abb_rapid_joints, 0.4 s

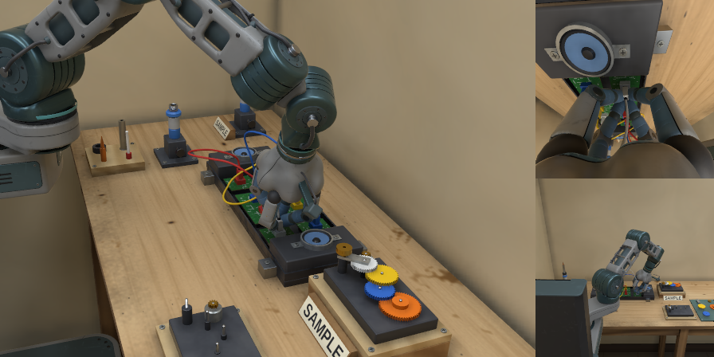R joints 55 -13 45 90 -34 57 -149, 508 -282 838, 0 40 -91, -70 65 29, 3, tips 0 -13 157, 17 0 158, 0 9 157, -9 0 157. Torso joints 574. Base. Camera 181 -1133 1359, 30 84 -45, 94 -33 3
MoveAbsJ [54.6,-13.3,45.2,89.7,-33.7,56.5,-149.1], vmax, fine, tool0;
g_MoveTo 2.8;
Set_thumb [0.0,-12.9,157.0];
Set_index [17.0,0.0,158.2];
Set_middle [0.0,8.9,156.9];
Set_ring [-9.4,0.0,156.8];
Set_torso [573.9];
Set_base [0.0,0.0,0.0];

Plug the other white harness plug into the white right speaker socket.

MoveAbsJ [54.6,-13.3,46.4,89.4,-33.2,55.9,-149.6], vmax, fine, tool0;
g_MoveTo 0.0;
Set_thumb [0.0,4.1,147.0];
Set_index [-12.3,0.0,140.0];
Set_middle [0.0,-16.2,139.9];
Set_ring [15.7,0.0,139.7];
